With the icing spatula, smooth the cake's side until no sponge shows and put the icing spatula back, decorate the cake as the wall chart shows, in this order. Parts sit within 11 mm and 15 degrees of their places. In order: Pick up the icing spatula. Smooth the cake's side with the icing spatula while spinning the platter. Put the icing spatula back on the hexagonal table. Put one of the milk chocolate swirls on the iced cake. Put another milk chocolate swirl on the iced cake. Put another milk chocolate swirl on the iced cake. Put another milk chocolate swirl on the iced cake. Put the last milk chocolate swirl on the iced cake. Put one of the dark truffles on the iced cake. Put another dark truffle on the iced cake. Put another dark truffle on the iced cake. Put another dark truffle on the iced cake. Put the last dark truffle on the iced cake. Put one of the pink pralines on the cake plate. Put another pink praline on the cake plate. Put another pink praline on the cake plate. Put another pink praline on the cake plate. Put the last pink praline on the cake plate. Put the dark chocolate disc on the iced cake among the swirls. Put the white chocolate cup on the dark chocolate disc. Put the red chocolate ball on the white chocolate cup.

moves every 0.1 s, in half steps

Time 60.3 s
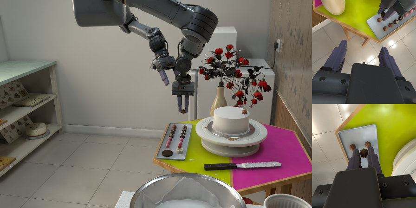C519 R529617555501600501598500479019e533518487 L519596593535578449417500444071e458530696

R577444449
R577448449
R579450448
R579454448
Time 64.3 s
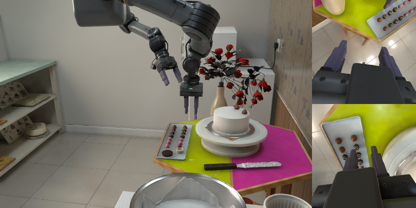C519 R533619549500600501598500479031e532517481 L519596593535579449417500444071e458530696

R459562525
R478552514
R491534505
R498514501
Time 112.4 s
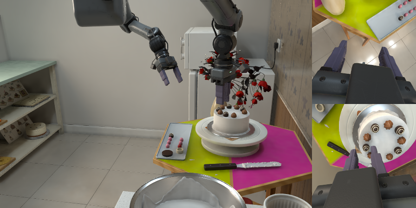C519 R557592507501600500568499574030e525486451 L519596593535578449417500444071e458530696

R439514526501532502500e499508498
R436520528501534502500
R435526531500536500500
R437532530500538500500
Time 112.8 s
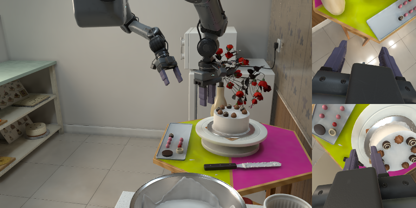C519 R543596513501600500585499553030e525490451 L519596593535578449417500444071e459530697

R439536531500538500500
R442538532500536500500
R443540533501536502500
R447542532501538502500
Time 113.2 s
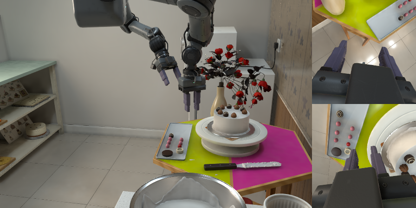C519 R530604520500600500596500527030e527499456 L519596593535579449417500444071e459530697

R448546531500538500500
R448548531500536500500
R451550531500536500500e503546530
R456552528500536500500e499546532
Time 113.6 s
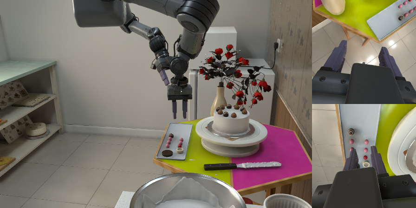C519 R519615527500600500600500499030e527510462 L519596593535579449417500444071e459530696

R463550525500532500500
R471546518500526500500
R482544512502514499500
R488542507
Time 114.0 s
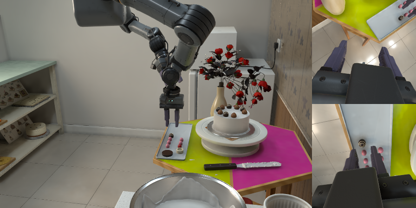C519 R512626531500600500598500480030e526519467 L519596593535579449417500444071e458530696

R493528504
R498508501500500500500
hold
hold
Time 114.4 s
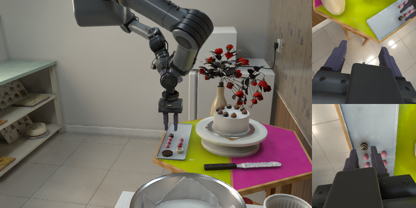C519 R511629531500600500598500480030e525521468 L519596593535578449417500444071e458530696

R500524500500500500497
R501546502
R498536501e497514511
R500514500500500500497
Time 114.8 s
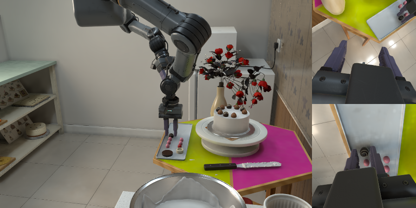C519 R511636532500600500598500479027e524524470 L519596594535579449417500444071e458530696

R502504499
R500502500500502500497
hold
R500500500500500500497
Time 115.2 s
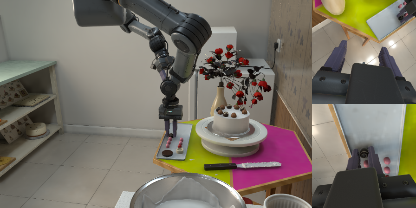C519 R511636531500600500598500479021e524525470 L519596593535578449417500444071e458530696

hold
R500500500500500500497
hold
R500494500
R500474500
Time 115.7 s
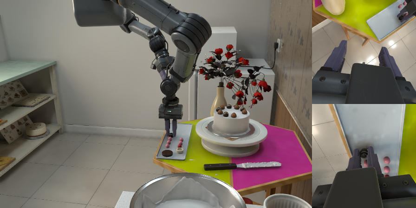C519 R511635531500600500598500479018e524524470 L519596593535578449417500444071e458530696

R504452498
R518436495500508500500
R533426493500518500500e514456479
R552422487500526500500e514448476
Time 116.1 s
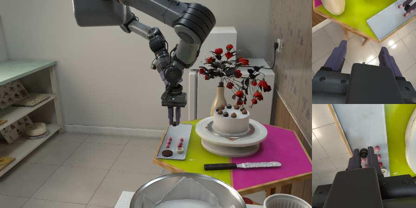C519 R516620530500600500595500470018e526517466 L519596593535578449417500444071e458530696

R567422481500530500500e510446476
R574426478498532501500e506448474
R580430475500534500500e502448474
R582436471500534500500
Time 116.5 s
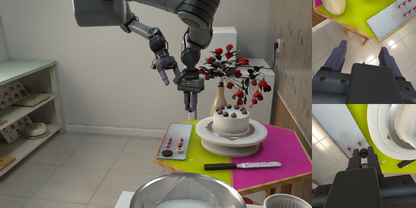C519 R533604525501600500585499447018e527505459 L519596594535578449417500444071e458530696

R584440466500532500500
R587448464500532500500
R592456459500534500500
R593466454500534500500
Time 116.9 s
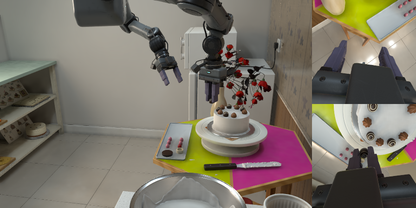C519 R553593516501600500568500427018e526497455 L519596593535578449417500444071e458530696

R592474452500532500500
R589488449498526501500e508482507
R583500452500520500500
R564520463499512498500
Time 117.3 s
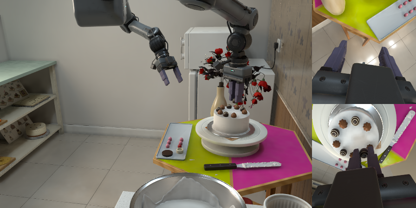C519 R572591506500600500554500416018e527494455 L519596593535578449417500444071e458530696

R538536474
R518546490
R504548498
R498536501
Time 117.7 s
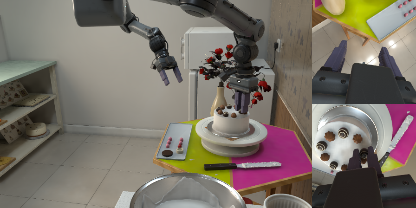C519 R576601504500600499553499415018e528498458 L519596593535579449417500444071e458530696

R500520500
R500508500
hold
R500500500
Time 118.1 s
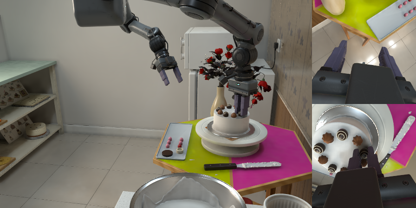C519 R576603504500600499553499415018e528500459 L519596593535578449417500444071e458530696

hold
R500500500501500502509
hold
R500500500
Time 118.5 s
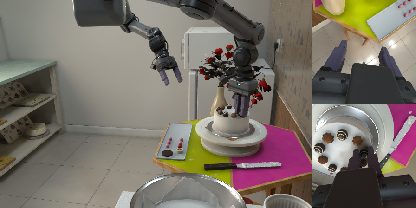C519 R576603504500600500553500415018e528500459 L519596593535578449417500444071e458530696

hold
hold
hold
R500494500
R500470500
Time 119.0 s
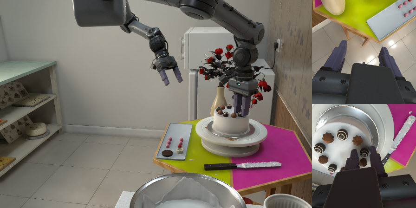C519 R576602504500600500553500415027e528500459 L519596593535578449417500444071e458530696

R498446501
R486446503501496497500
R468460508502492499500e489472476
R441478517502482499500e481482469
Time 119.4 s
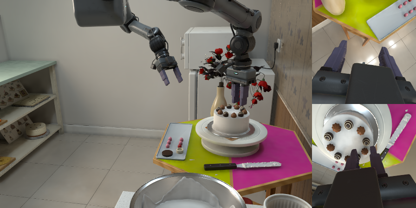C519 R572592505501600500556500417027e527494454 L519596593535578449417500444071e458530696

R419492524505472497500e474494464
R404508525505468497500e468508463
R403520526505466497500e473512471
R406532529507466496500e474522478
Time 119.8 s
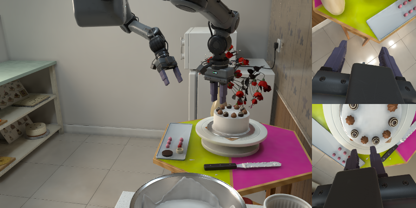C519 R552593510503600504574501432027e520495447 L519596593535578449417500444071e459530696

R411544528507466496500e477528483
R416556525505466497500
R424564523505466497500
R431574524507466496500
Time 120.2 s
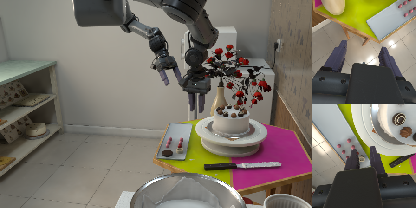C519 R534604516504599509589501454027e516502444 L519596593535578449417500444071e458530696

R438582520507466496500
R452584517505468497500e491544509
R465584515505472497500e497540515
R480570509504484498500
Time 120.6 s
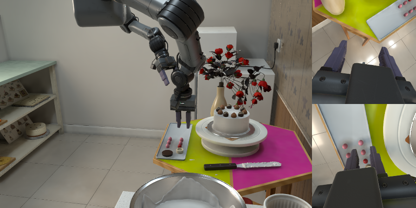C519 R523623520503599514597500477027e514512447 L519596593535579449417500444071e458530696

R488552502
R496528500
hold
hold
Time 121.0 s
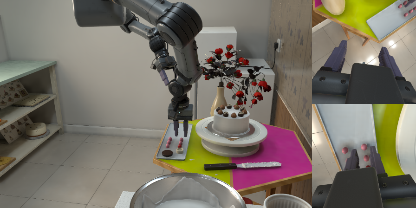C519 R521630520503599515598500479027e514516448 L519596593535578449417500444071e458530696

R502524499502500499497
R503546501
R501536502
R500514500
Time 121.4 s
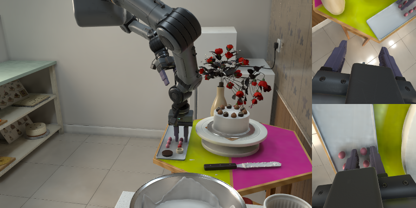C519 R521637520504599516598500479027e513520450 L519596594535579449417500444071e458530696

hold
R500500500500500500497
hold
R500500500500500500497
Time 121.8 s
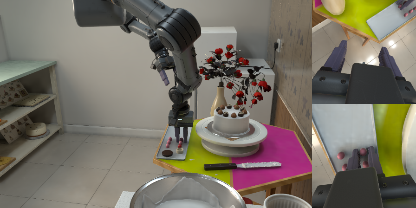C519 R521637520504599516598500479021e513520450 L519596593535578449417500444071e458530696

R500500500
R500500500500500500497
hold
R500496500500500500497
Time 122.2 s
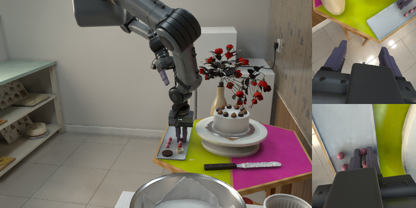C519 R522637520504599516598500479015e513520450 L519596593535578449417500444071e458530696

R500476500
R501454497500498500497e504472486
R506442490500492500500
R511440483500486500497
